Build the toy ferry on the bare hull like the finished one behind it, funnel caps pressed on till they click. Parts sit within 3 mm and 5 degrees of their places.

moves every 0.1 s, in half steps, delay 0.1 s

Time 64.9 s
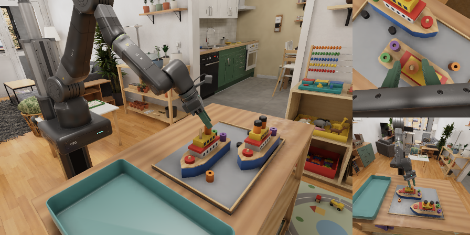C524 R526581418552586498496500400039e429471439

R494442473500516504500
R494478457500524504500
R490522447502530506500
R488550444505532504500
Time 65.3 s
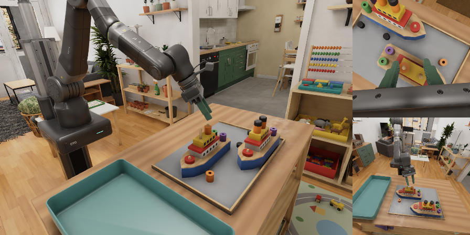C524 R524577410547588491479501402045e427469437

R492536465504520500500
hold
hold
hold
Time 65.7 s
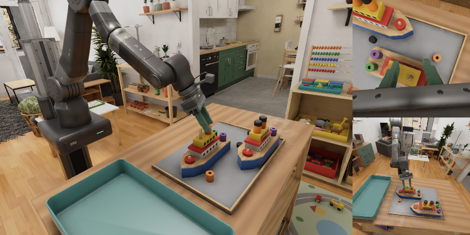C524 R524581405546588488471503404045e428472435

hold
R497510492500504500500
R496520486502508499500
R496516491
R496504498500502500500
